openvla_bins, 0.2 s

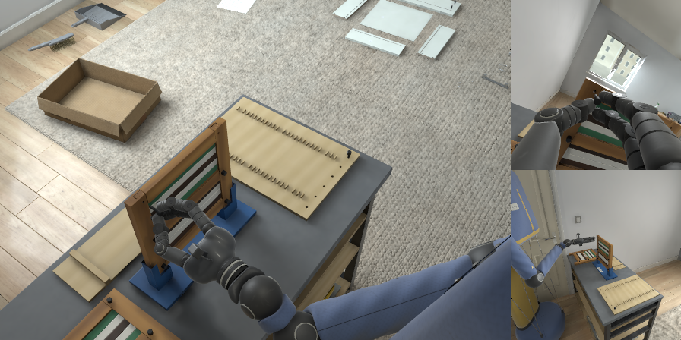R -183 95 1057, -74 -51 45, 61 -79 10, 0, tips 0 -11 176, 15 14 179, -15 4 175. Base. Camera 1189, -2 -65 -76

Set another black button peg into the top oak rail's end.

122 125 130 132 125 132 0 128 128 128 128 128 128 128 128 128 128 128 128
